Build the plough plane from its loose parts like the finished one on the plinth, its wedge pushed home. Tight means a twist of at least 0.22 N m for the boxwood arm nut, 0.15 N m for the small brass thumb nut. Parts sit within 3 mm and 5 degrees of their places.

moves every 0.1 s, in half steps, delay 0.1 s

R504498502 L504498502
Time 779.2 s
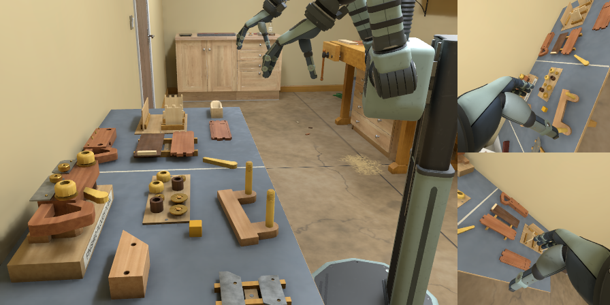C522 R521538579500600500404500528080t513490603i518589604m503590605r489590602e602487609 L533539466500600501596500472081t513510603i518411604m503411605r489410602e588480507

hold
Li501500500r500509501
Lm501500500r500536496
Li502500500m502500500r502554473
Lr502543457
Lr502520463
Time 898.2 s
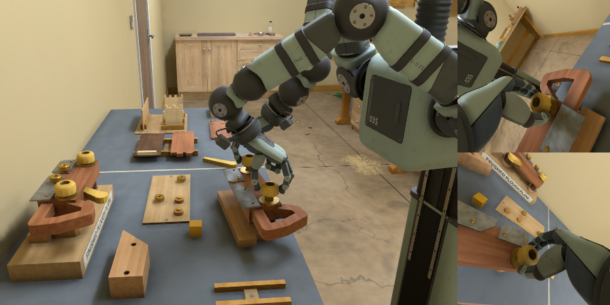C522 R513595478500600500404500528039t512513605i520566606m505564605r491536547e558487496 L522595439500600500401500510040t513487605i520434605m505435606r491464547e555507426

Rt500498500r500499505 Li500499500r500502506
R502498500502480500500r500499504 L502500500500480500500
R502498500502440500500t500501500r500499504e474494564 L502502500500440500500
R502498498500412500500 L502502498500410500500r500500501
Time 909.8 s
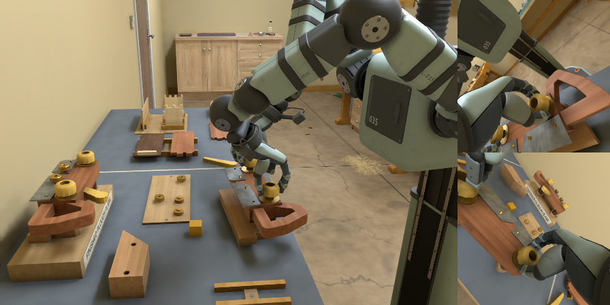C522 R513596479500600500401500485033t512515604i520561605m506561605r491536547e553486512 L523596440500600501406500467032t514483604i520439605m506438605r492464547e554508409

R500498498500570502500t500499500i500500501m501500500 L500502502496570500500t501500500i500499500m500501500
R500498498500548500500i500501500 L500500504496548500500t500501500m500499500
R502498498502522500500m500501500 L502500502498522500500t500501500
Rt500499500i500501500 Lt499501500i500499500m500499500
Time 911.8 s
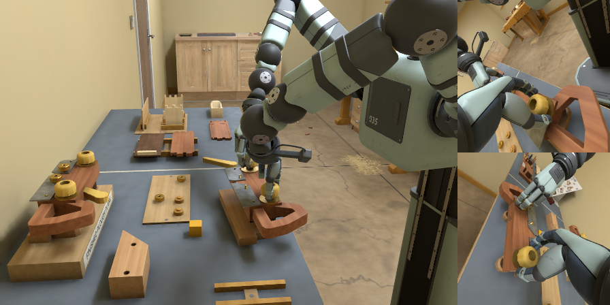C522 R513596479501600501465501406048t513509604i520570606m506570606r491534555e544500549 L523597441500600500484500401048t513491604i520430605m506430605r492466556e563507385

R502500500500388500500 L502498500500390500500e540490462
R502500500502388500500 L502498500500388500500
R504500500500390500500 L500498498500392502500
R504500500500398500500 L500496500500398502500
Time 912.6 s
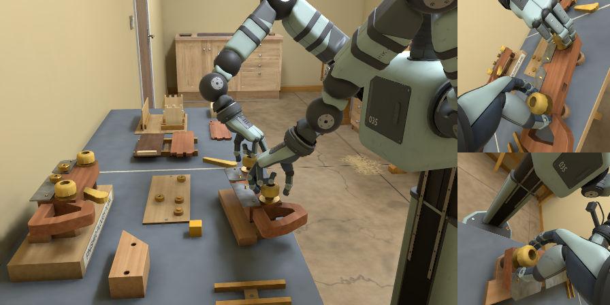C522 R513596478499600500593501462048t513509604i520570606m506570606r491534555e533503524 L523596440501600500598499479048t513491604i520430605m506430605r492466556e571494395

R504500498500404500500 L502498500500402500500e481502619
R504500498500404500500t500503500i500498500m500497500 L502498500500400500500t499497500i500502500m500502500
R502500498500418500500t500506500i500495500m500494500 L502498500502414502500t499494500i500506500m500506500
R502500500502440500500t500509500i500491500m500494500e540506412 L502498500502438502500t500491500i500509500m500509500
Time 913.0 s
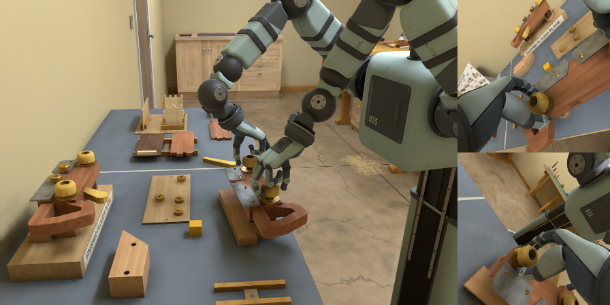C522 R513596478500600500595500531046t513510604i520569606m506568606r491534555e537502499 L523596440501600500588500547046t513490605i520431605m506432605r492466556e569492421

R502498500502468500500t500505500i500495500m500494500 L502498500500468500500t500496500i500505500m500505500
Rt500504500i500494500m500494500 Lt500496500i500498500m500498500
Ri499496499m500498499 Lt500496499i500501499m500502499
Rt500510498i499493498m499496498r500500498 Lt501489498i500506499m500506498r500500498
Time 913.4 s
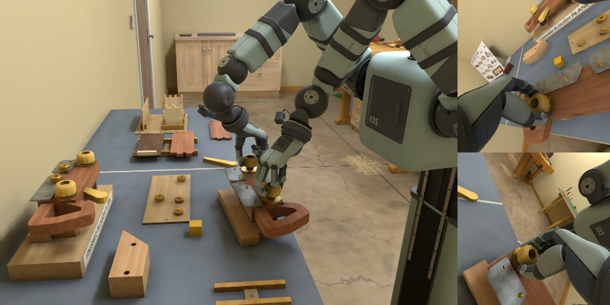C522 R513596478500600501587499550035t513515605i520563606m506562606r491534555e543502487 L524596440500600500576500564037t512485605i520435605m506435605r492466556e568494428

R502500500500504500500t501517496i499492498m499493497 L502498500500504500500t501484497i499510499m499510498
R502500500498538502500t502517496i499492498r500500498 L502500500500538500500t501484497i499508499r500500497
R504498500498580502500t502518496i499490498m500492498r500500498 L502500500500580500500t501483496i499508499m500509498
R504498500500598500500t502515497r500500498 L504502500500596500500r500500498e501494390
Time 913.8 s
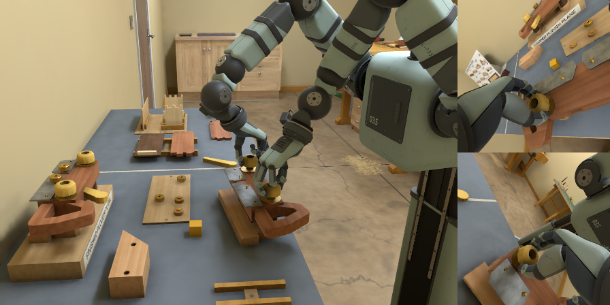C522 R513596478499600500595501532033t512516604i520562605m505562605r491534553e541502491 L523596440501600500588500548033t513483604i520438605m505438605r492466553e568493426

R502498500500594500500t502512498i499492499m500494499r500500498 L504502500500594500500r500500498
R502498500500590500500r500500498 L504502500502590500500r500500498
R502496500500588500500r500500498 L504502500502588500500
R502496500500586500500i499493499r500501498 L504504500500586500500r500500498e511538384
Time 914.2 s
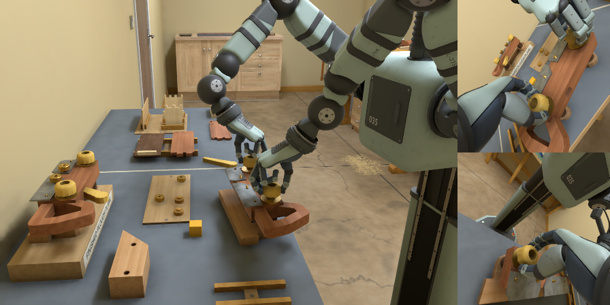C522 R513596478500600501593500463033t512516604i520562605m505562605r491534550e533503517 L524596441500600501598500481033t513483604i520438605m505437605r492466551e569494400

R502496500500592502500r500501498 L502504500500594500500e515528423
R502496502500602502500 L502504500500604500500
R502496502498608502500 L502504500500610502500t499484497r500499498
R500496500498610502500r500501499 L502504500500614500500
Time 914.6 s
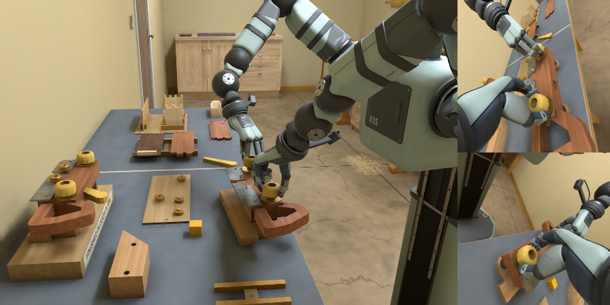C522 R514596479500600501545501411033t512516605i520562606m505561605r491535548e536502537 L524596441500600500562500422033t513483604i520439605m505438605r492466549e572500381

R500496500500610500500 L500504500500614500500
R500498500500610500500t502515497r500501499 L500504498500612500500
R500498500500608502500t502517496i499492498m500494498 L500504498498610500500t499483496r499499499
R502496498500604502500t503518496i499491498m500493498 L500504500498606500500
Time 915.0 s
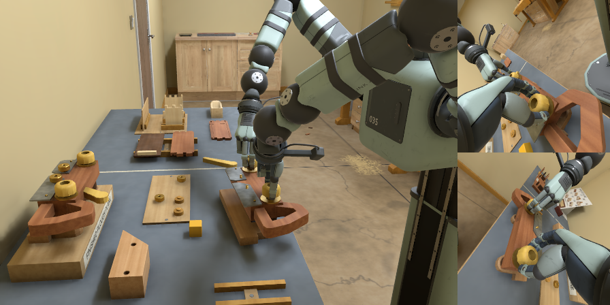C522 R514596479500600501466501406033t512515605i520562605m505561605r491536547e544499547 L523596441499600501485501401033t513484604i520439605m506438605r492465547e566506382

R500496498500596502500t503518496 L500502500498598500500
R500498498500588502500 L502502500498590498500
R500496498500584502500 L502502500498586498500
R502498496500584500500 L502502500498586500500
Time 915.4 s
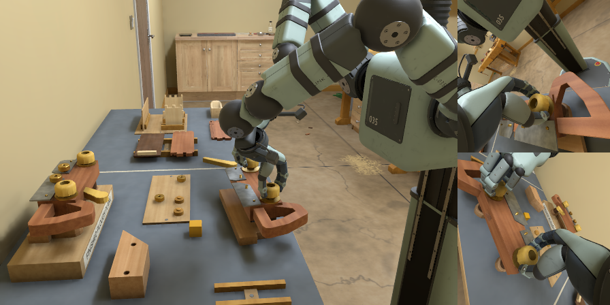C522 R513596479500600501418501443033t512516604i520561605m505561605r491536547e548490530 L523597441499600501430500429033t513484604i520439605m506438605r491464547e557507398

R502498496500586500500 L502502502498586500500
R502498498500576502500e526504397 L502500502498576500500
R500498498500544502500 L502500502498544500500
hold
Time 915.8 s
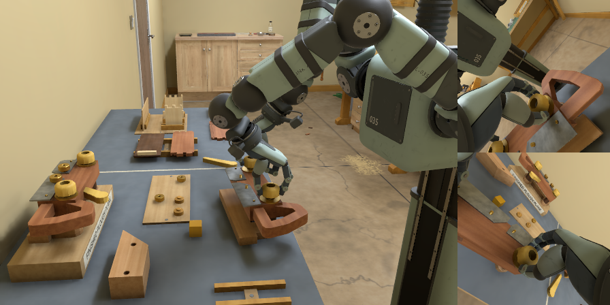C522 R514596479500600500400500503033t511516604i520561605m505561605r491536547e557486502 L523597440500600501401500485033t513483604i520439605m506438605r491464547e553508416

R500498498500506500500t503514497i499493498m500494498 L502500502498508500500t499487497i499506499m500506498
R502498498500526500500t501505500i500498500m500498500e502506476 L502500502498526500500t499496500i500502500m500502500
R502498498500544500500t500499500i500501500m500501500e492514473 L502500502498544500500t500501500i500499500m500499500
R502498498502534500500 L502500502498534500500
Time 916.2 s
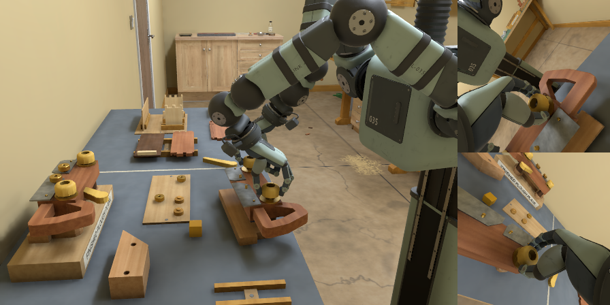C522 R513596479500600500402500518034t511515605i520562605m505562606r491536547e557487498 L523597441500600501400500500034t513484605i520438605m506437605r491464547e554508421

Ri500501500m500501500 Lt500501500i500499500m500499500
R502498498500502500500t500499500i500501500 Li500499500m500499500
Rt500498500i500503500m500503500 Lt500503500i500497500m500497500
Rt501494500i500506500m500506500r500499502 Lt499506500i500494500m500494500r500501502
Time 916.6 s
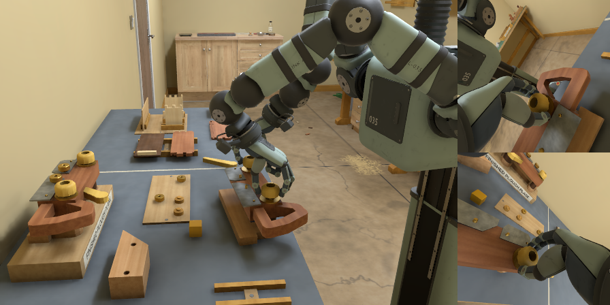C522 R513596479500600500404500528037t511513605i520563605m505564606r491536547e556488496 L523597441500600501401500510037t514486605i520436605m506436605r491464547e554509427

Rt501495500r500499504 Lt499505500m500495500r500501504
Rt501497500r500499504 Lr500500505
R502500500500498500500r500499505 L502498500500498500500r501501505
R502500500500466500500r500499504 L504498500500466500500r501501504
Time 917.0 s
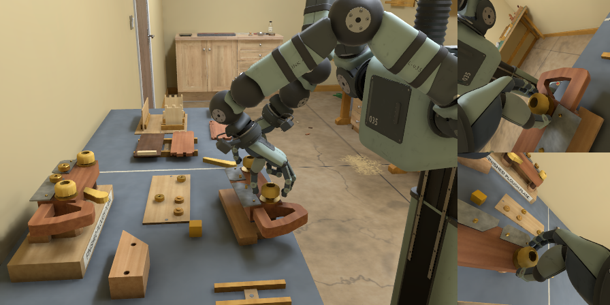C522 R513596479500600500404500528048t512509605i521569605m505569606r491535551e556488496 L523597441500600500401500510048t513491605i520431605m506430605r491465551e554509427

R502500500500426500500r500499504 L504500500500426500500r500501503
R502498500500410500500 L504502500500410500500r500501502
R504498500500414500500 L504500500500412500500
R504498502500416500500 L504500502502418500500r500500501
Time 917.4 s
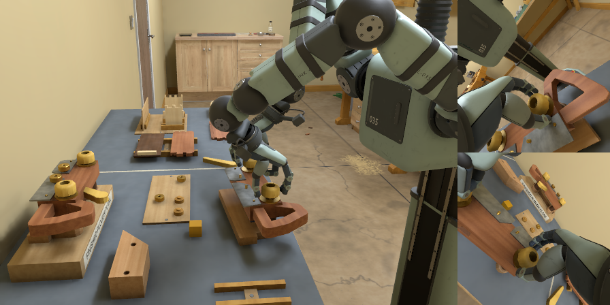C522 R513596479500600500403500477048t512508605i521569605m505569606r491534555e551487511 L523597441500600500409500460048t513491605i520431605m506430605r492466555e553508413

R502498502502416500500t500501500 L504498500502418500500
R502498502502418502500 L504498500500418500500
R502498500500414502500 L504498500500416500500
R502498498500402500500 L504500498500406500500e539496424
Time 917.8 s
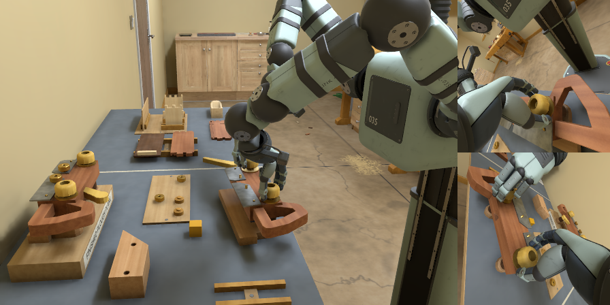C522 R514596479500600500433500426047t512509605i521569605m505569606r491534556e545495541 L523597441500600500449500414048t513491605i520431605m506430605r491466555e558507395

R502498498502392500500 L502498498502394500500
R502498498502388502500 L502500498502390500500
R502500498500388500500 L502498498500390500500
R502500500500390500500 L502498500500390500500
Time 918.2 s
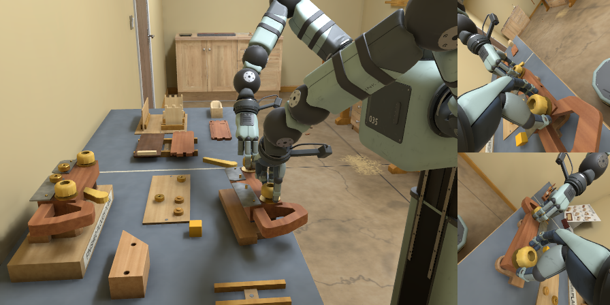C522 R513596479500600501506501400047t512509605i521569605m505569606r491534556e541504551 L524597441501600500524500403048t513491605i520431605m506430605r491466556e567505380

R504500500500392500500 L502498500500392500500
R504500500502400500500 L502496500500400500500
R504500500502408498500 L500496502500408502500
R504500500500412498500 L500496502500412502500
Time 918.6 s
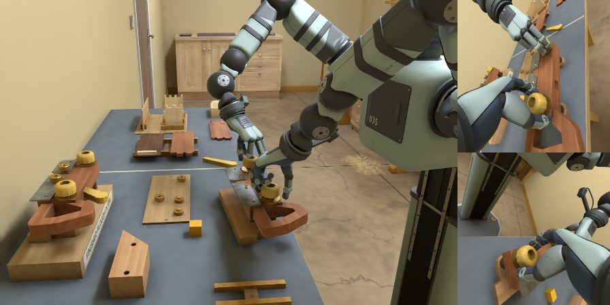C522 R513596479499600500574501433047t512509605i520569605m505569606r491534556e534504535 L524597441501600500585499447048t513491605i520431605m506430605r491466556e572497385

R504500500500414500500 L502498502500414500500e489474616
R504500500500414500500 L504498502502412500500e487488611
R504500500502408500500 L502496500502406500500
R504500498502406500500t500501500i499498500m500498500 L500496500500402502500t500499500i500501500m500502500
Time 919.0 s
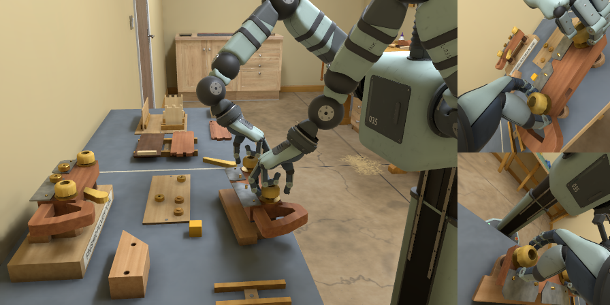C522 R513596479500600500600500492047t512509605i520569605m505569606r491534556e533503514 L524597441501600500600499509048t513491605i520431605m506430605r491466556e570491409

R504500498500416500500t500505500i499495500m500494500 L502498500500414502500t500495500i500505500m500505500e487518581
R502500500500432500500t500508500i500492500e542506404 L504498500500432500500t500492500i500508500m500508500e474526534
R500498500500460500500t500510500i500495500m500494500 L504500500502458500500t500490500i500505500m500502500
Rt500504500i500495500m500494500 Lt500496499m500503499
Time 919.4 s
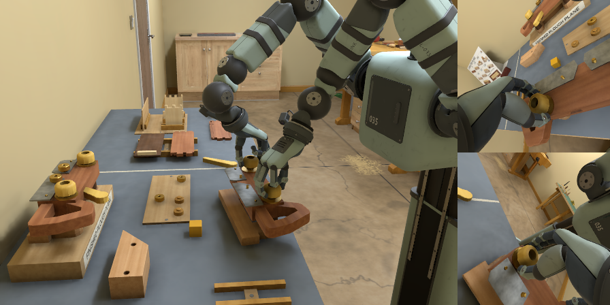C522 R514596479500600500588500548036t512514605i520564606m505564606r491534556e541502490 L524597441500600500579500562037t513486605i520436606m506436605r491466556e568494427

Rt500500499i500498499m500498499 Lt500492498i499503499m500504498r500500498
Rt501507499i499494499m500496498r500500499 Lt501486497i499507499m499508498
Rt501515497i499492498m500494497r500500497 Lt501485497i499508498r500500497
R502498498500506500500t502518496i499491498m500493497 L500498498500506500500t501484497i499509499m500509499
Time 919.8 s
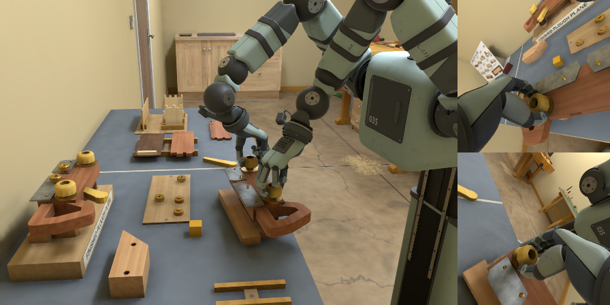C522 R514596479500600500587500549033t512516604i520562605m505561605r491534555e543502487 L524597441500600501577500564034t512484604i520437605m505437605r491466554e567494428

R502498498500542500500t501515497i499491499m500493499 L502498498500542500500r500500498
R502498500500582502500t501512498i499493499m500495499r500500498 L502500500500582500500m500508498r500500498
R502498502500598502500i499492499r500500498 L504502502500596500500i499508498r500500498e501496392
R502498502500594500500r500500498 L504502502500594500500
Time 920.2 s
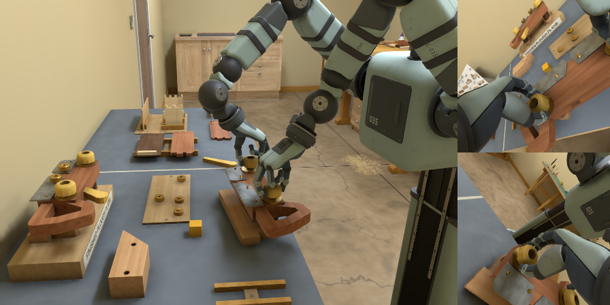C522 R513596478499600500599501511032t512517604i520562605m505561605r491534552e537502499 L524597441500600501596500529033t513483604i520438606m505438605r492466551e568492420

R502498500500588500500t503512498i499493499r500500498 L504502500500590500500t501483496r500500498
R504498500500586500500r500501498 L504502500500588500500
R504498500500586500500 L504504500500586500500e511538386
R504496502500592500500r500501498 L502504500500592500500r500499498e515526425
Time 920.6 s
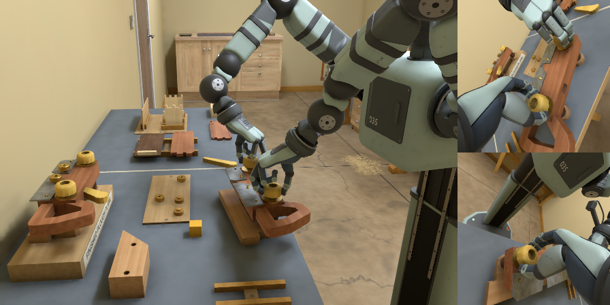C522 R513597479500600501585500448033t512516605i520562605m505561605r491534549e533503522 L524597441500600501594500465033t513483604i520439605m505438605r492466549e569496392

R502496502498600502500 L502504500498602502500
R502496502498604502500 L502504500500608502500
R502496500500608500500r500501499 L502504500500612500500
R500498498500610500500 L500504498500614500500t500483496r500499499
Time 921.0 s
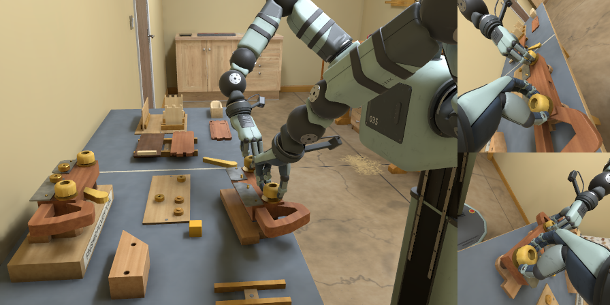C522 R514597479500600501527501404033t512516605i520562605m505561605r491535548e538502541 L524597441500600501545501411033t513484604i520439605m505438605r491465547e571503378

R500498500500610502500t502516497i499493499m500495499 L500504500498612500500
R500496500500606502500t503518496i499492499m500495499 L500504500498608500500
R500496498500600502500t503519495i499492498m500494498 L500504500498602500500
R500498496500594502500 L500504500498596498500t498483496
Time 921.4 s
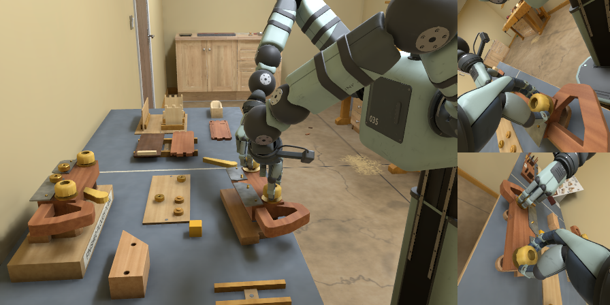C522 R514597479500600501457501410032t512516605i520561606m505560605r491536547e545498546 L524597441499600500475500403033t514484604i520439605m505439605r491464546e563506385

R500498496500588502500e519452385 L500502500498590498500
R502496496500584502500t504518496 L500502500498586500500
R502498496500582502500 L502502500498584500500
R500498496500582500500 L502502500498584500500
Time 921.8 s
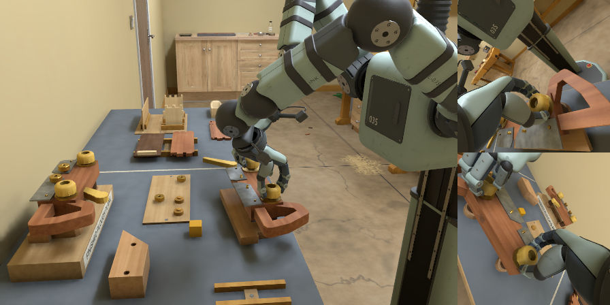C522 R514597480500600500407500462032t511516604i520561605m505561605r491536547e549488524 L523597441500600501416500446033t514483604i520438605m505438605r491464546e555508402

R500498496500578500500 L502500502498578500500t497483496m501507498
R500498496500550502500 L502500502498548500500
L502500502498518500500
R500498496502504500500t505515497 L502500502498506500500t498486497i499507499m500507498
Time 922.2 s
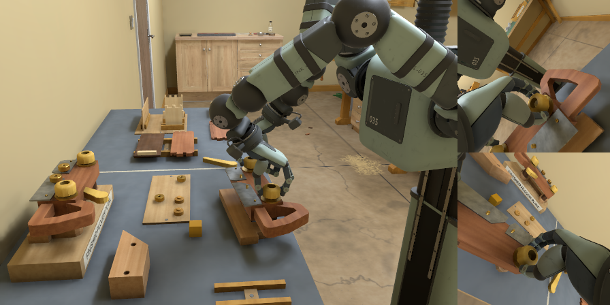C522 R514597480499600500400500506032t511516604i520561605m505561605r491536547e558486499 L523598441500600502401500487033t513483604i520438605m505438605r491464546e553508418

R500498496502520500500t502506499i499497499m500497499e491508491 L502500504498522500500t500494499i500503499m500503499
R500498496502542500500t500499500i500501500m500501500e483514483 L502500504498542500500t501500500i499500500m500501500
R502498496500538500500 L502500502496538500500t500501500i500499500m500499500
Rt501500500i500501500m500501500
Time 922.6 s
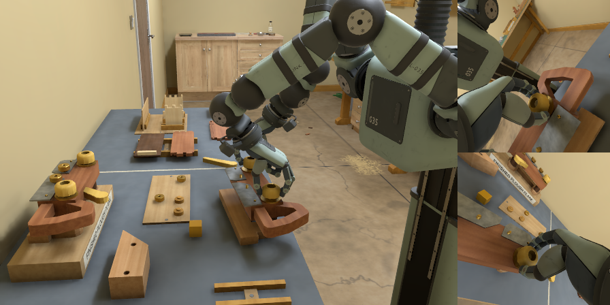C522 R514597479500600500403500525035t510514604i520562605m505562605r491536547e557488497 L523598441500600502400500507035t514485604i520437605m505437605r491464546e554509424

Rt501500500i500501500 Lt499501500i500499500m500499500
Rt501498500i500502500m500502500 Lt500502500i500498500m500498500
Rt501495500i500506500m500506500r500499502 Lt500506500i500494500m500494500r500501502
Rt502494500m500507500r500499504 Li500495500m500495500r500501504
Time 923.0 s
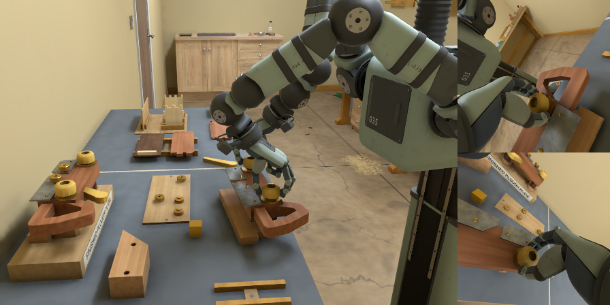C522 R514597479500600500404500528039t511513604i520564605m506564605r491536547e557488495 L523598441500600500401500510039t513486604i520435605m505435605r491464546e554509427

Rt501496500m500505500r500499504 Lr500502506
Rt501499500m500502500r500499505 Lt499501500r500502505
R502498500500474500500r500499504 L502498500500474502500r500501505
R502498500500434500500r500499503 L504500500500434502500r500500503
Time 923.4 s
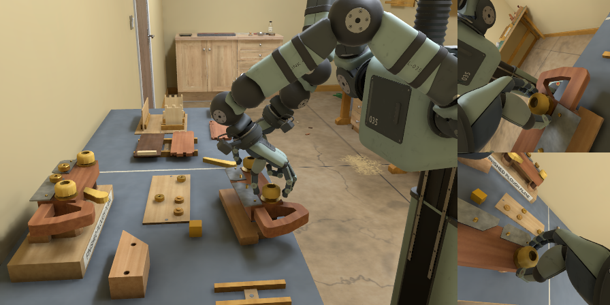C522 R514597479500600500403500526048t512509604i520569605m506570605r491534553e557488495 L523598441500600500400500508048t513491604i520431605m505430605r492467553e554509427

R502498500500412500500r500500502 L504502500502412500500
R502498500500414500500 L502500500502412498500
R502498500500418500500 L502500500500418498500
R504498502502418500500 L504498500500420500500
